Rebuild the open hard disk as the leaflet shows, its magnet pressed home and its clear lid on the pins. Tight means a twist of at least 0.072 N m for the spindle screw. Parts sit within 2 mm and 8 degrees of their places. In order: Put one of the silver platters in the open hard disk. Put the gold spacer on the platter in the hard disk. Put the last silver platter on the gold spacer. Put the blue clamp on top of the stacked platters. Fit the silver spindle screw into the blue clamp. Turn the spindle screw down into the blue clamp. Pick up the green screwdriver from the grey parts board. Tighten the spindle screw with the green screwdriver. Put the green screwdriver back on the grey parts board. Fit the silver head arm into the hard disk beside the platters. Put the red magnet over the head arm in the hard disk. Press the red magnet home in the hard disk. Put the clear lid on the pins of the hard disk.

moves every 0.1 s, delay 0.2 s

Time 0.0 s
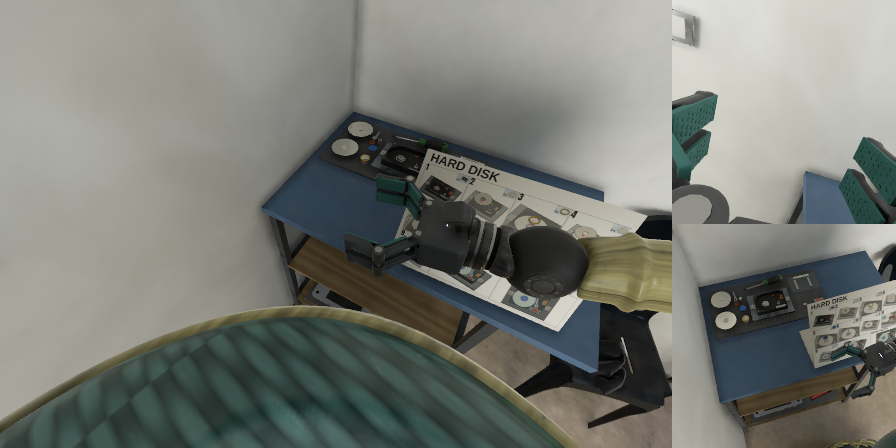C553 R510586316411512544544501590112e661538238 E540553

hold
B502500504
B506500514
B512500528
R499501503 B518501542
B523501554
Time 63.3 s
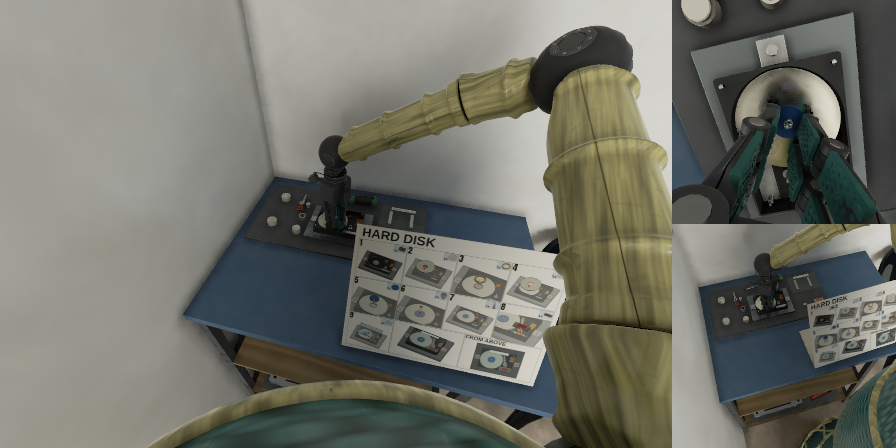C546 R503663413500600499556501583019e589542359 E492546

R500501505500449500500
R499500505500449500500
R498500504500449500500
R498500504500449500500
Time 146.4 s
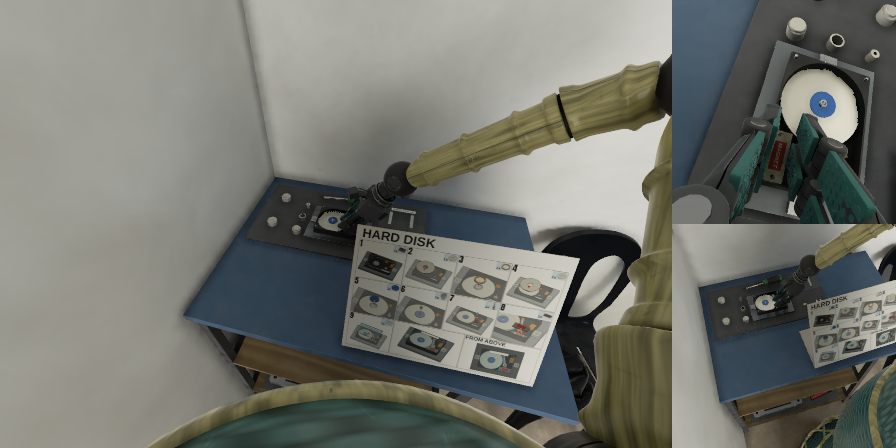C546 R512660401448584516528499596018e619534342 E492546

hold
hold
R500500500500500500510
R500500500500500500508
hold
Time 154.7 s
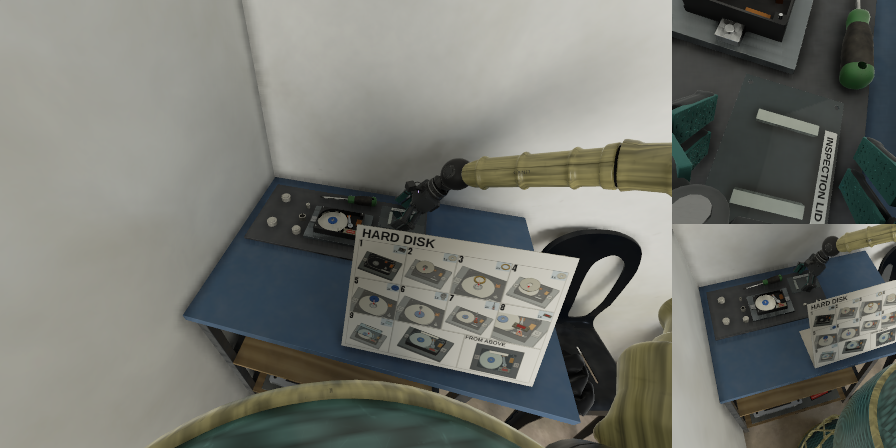C546 R554670419446582515527500596112e647561327 E492546

R499499500500501500484
hold
hold
R500499499
hold
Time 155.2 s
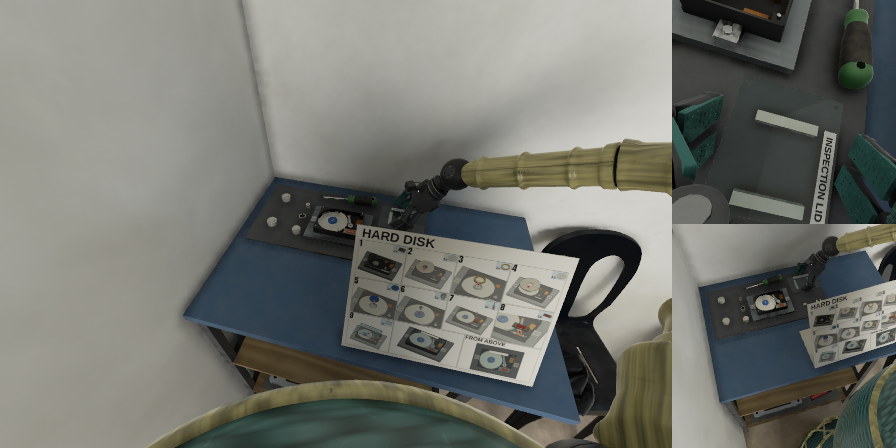C546 R554669419446582516528500596101e647560327 E492546

R500499500500500500494
hold
hold
R499499499
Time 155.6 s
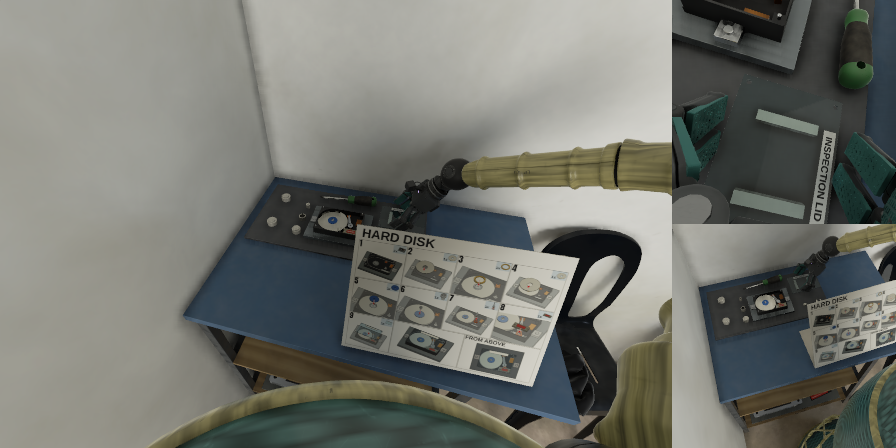C546 R554669419446582516528500596101e647560327 E492546

R499498499
R499495500
R499492500
R498489499
R492486498e497490501
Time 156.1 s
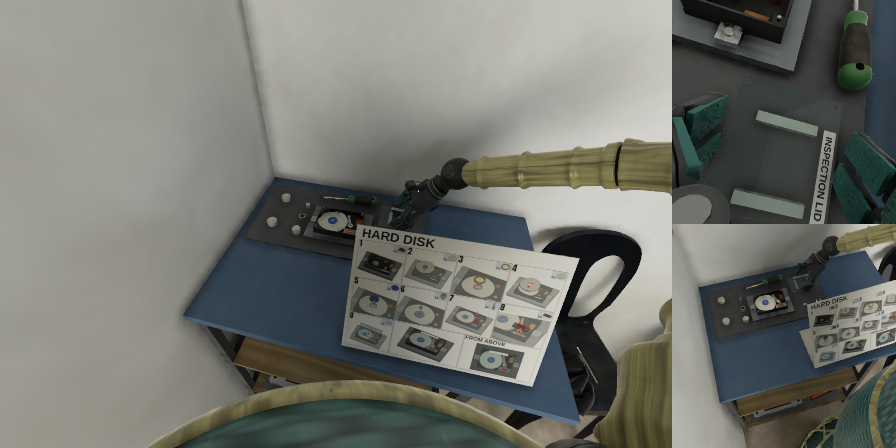C546 R554668419446582516528500596101e647560326 E492546

R483483497e492486505
R468482496e485482511
R455485494e477480517
R448488493e470479522
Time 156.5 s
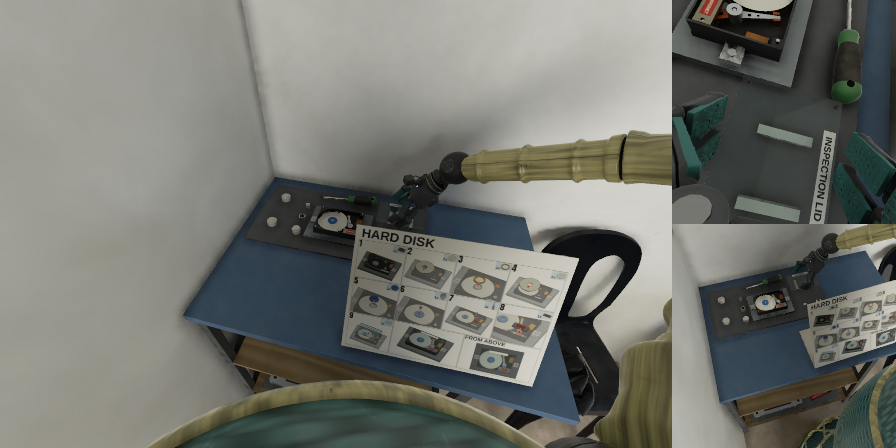C546 R549662418446582516528500596101e644554328 E492546

R445492492e467481523
R443494492e462482525
R444497492e458482525
R448501493e458484523
